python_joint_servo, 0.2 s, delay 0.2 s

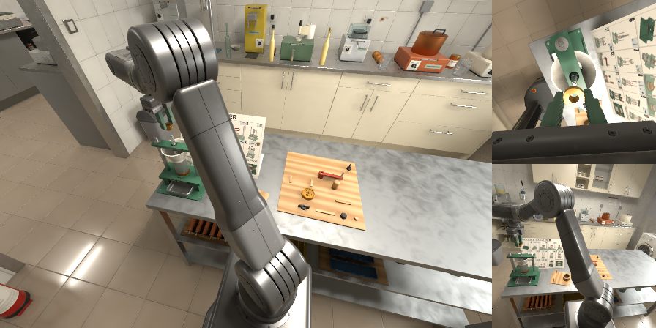R joints -55 40 56 0 83 -21, 456 449 344, 0 0 -100, 97 -25 0, 30. Torso joints 538. Base. Head 13 45. Camera -90 21 762, 69 16 -71, 23 -97 0
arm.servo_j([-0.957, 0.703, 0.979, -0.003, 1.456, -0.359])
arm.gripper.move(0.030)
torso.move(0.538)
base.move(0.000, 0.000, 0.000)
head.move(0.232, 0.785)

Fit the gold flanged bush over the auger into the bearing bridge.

arm.servo_j([-0.959, 0.726, 1.042, -0.003, 1.369, -0.357])
arm.gripper.move(0.000)
